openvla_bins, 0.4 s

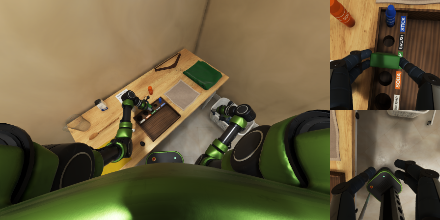R 385 42 801, 12 28 95, 82 52 -25, 36, tips 0 -27 145, 12 26 146, -12 26 146. L -139 -38 960, 29 1 96, 69 69 -22, 49, tips 0 33 145, 12 -33 146, -12 -33 146. Base. Camera 970, 0 -44 -90

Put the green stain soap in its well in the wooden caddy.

128 128 128 128 128 128 73 128 128 128 128 128 128 128 128 128 127 134 127 129 129 128 69 128 128 128 128 128 128 128 128 128 128 128 128
